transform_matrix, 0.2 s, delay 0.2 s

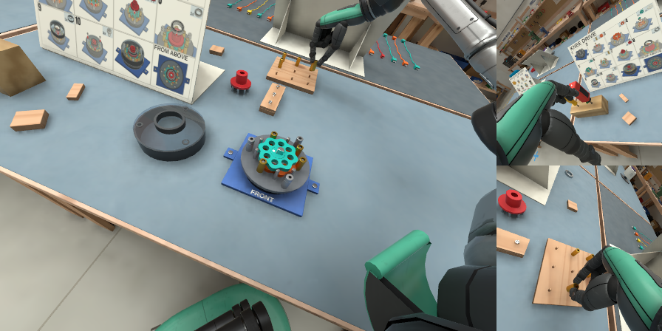R 636 -478 875, 0 0 -100, 89 46 0, 0, tips 15 35 124, 16 56 126, 7 44 65, -10 41 58, -21 40 52. L 530 256 1113, 17 -6 -98, -92 34 -18, 96, tips 15 12 123, 21 -106 124, 4 -106 125, -13 -107 122, -28 -104 102. Base. Head -26 35. Camera 235 -39 1085, 47 -36 -80, -41 -90 16
right matrix: -0.462 0.887 -0.004 0.636 0.887 0.462 -0.003 -0.478 -0.001 -0.005 -1.000 0.875; gripper: 0.000; thumb: 0.015 0.035 0.124; index: 0.016 0.056 0.126; middle: 0.007 0.044 0.065; ring: -0.010 0.041 0.058; little: -0.021 0.040 0.052
left matrix: -0.344 -0.924 0.168 0.530 -0.939 0.339 -0.057 0.256 -0.004 -0.178 -0.984 1.113; gripper: 0.096; thumb: 0.015 0.012 0.123; index: 0.021 -0.106 0.124; middle: 0.004 -0.106 0.125; ring: -0.013 -0.107 0.122; little: -0.028 -0.104 0.102
base: 0.000 0.000 0.000
head: -0.456 0.611

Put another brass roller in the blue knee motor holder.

right matrix: -0.801 0.599 -0.007 0.562 0.599 0.801 -0.014 -0.403 -0.003 -0.016 -1.000 0.912; thumb: 0.016 0.044 0.122; index: 0.017 0.047 0.123; middle: 0.007 0.044 0.064; ring: -0.010 0.041 0.057
left matrix: -0.344 -0.924 0.169 0.530 -0.939 0.339 -0.057 0.256 -0.005 -0.179 -0.984 1.114
